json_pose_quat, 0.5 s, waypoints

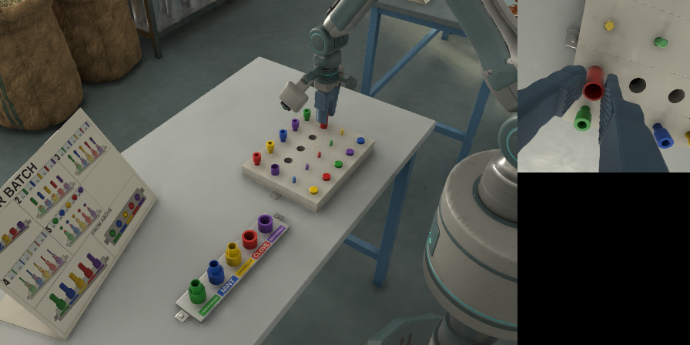R 526 -246 76, 0 0 -100, 25 97 0, 21. Base. Camera 220 849 929, 31 -66 -68, -92 -39 -4
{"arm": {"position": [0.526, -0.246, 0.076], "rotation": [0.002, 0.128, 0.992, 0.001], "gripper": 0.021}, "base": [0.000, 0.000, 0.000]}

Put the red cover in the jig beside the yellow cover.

{"arm": {"position": [0.533, -0.158, 0.121], "rotation": [0.001, 0.128, 0.992, 0.001], "gripper": 0.014}}
